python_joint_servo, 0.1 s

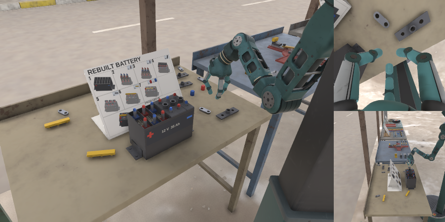R joints -18 10 106 27 -86 141, 440 173 145, -1 1 -100, -46 -89 0, 35, tips 0 -26 152, 22 13 153, -22 13 152. Torso joints 825. Base. Camera -451 352 664, 82 3 -57, 5 -100 1
arm.servo_j([-0.318, 0.182, 1.852, 0.477, -1.506, 2.466])
arm.gripper.move(0.035)
arm.move_thumb(0.000, -0.026, 0.152)
arm.move_index(0.022, 0.013, 0.153)
arm.move_middle(-0.022, 0.013, 0.152)
torso.move(0.825)
base.move(0.000, 0.000, 0.000)

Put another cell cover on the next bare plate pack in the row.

arm.servo_j([-0.231, 0.165, 1.784, 0.410, -1.384, 2.529])
arm.move_index(0.023, 0.013, 0.153)
